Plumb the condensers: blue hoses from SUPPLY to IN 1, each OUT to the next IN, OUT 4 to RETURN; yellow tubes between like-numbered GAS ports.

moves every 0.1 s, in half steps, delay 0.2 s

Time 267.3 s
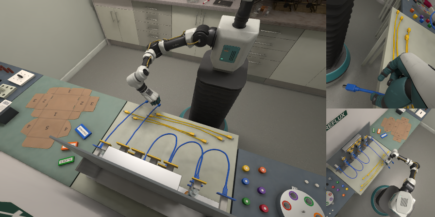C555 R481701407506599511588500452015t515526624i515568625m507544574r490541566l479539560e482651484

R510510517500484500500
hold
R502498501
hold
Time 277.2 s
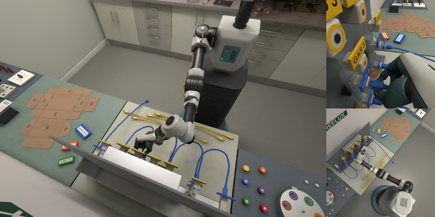C555 R469663302471579447412499547002t513536623i516562625m506545563r490543556l478541551e538644387

R506498522493474501500
R507496525493474501500t500497500i500501500m500500501r500500501
R507496525493474501500t502497501m500499505r500499502l501498502
R506496520495474502500t503502501i499496500m500498511r500497510l500498509
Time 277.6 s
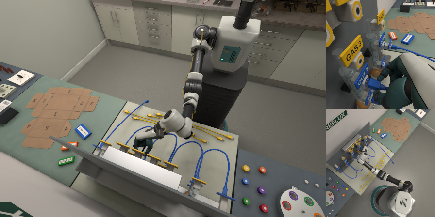C555 R469663305478577440406500534008t512532623i516566625m506545563r490543556l478541551e538654391

R505496513497482501500m500499510r500498509l500498508
R503496508497490501500i499495500
Rt500504500i500495500
Ri501495500
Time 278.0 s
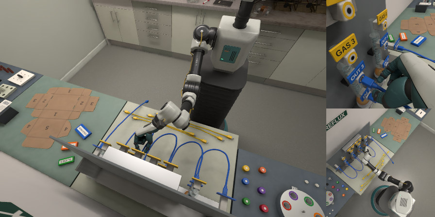C555 R470663308487575435402500519005t515533624i515563625m506543573r490540565l478539559e538664397

R504496502t500502499i500497499
Rt502513496i503486495m500500498r500500499l501501498
R502494496t501505499i501495499m500500499r500500501l501500500
R501492492t502516495i503484494m500500498r500500498l500500498
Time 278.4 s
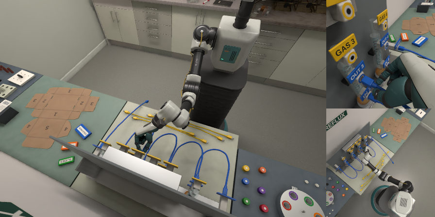C555 R470663308488574434402500518000t515536624i516557625m506544574r490540566l478539560e538665397

R503492488t504528487i505473486m500500497r500500497l500500497
R503494484t504530486i505471485l501500497
R501494478t504527488i505473487m500500497r500500497l501501497
R502496475t504525489i505475488m500500497r500500497
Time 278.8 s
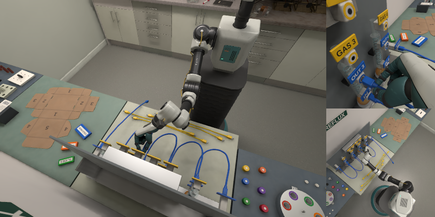C555 R470663308488575435402500519000t514537624i516556625m506544571r490540563l479539557e537663397

R503496473t503523491i504477490m500500497l500500498
R502500475t503520492i504479491m500500497r500501497l500500498
Rt503518493i504481492m500500497l500501498
Rt502517494i503482493m500500497r500501497l500501498
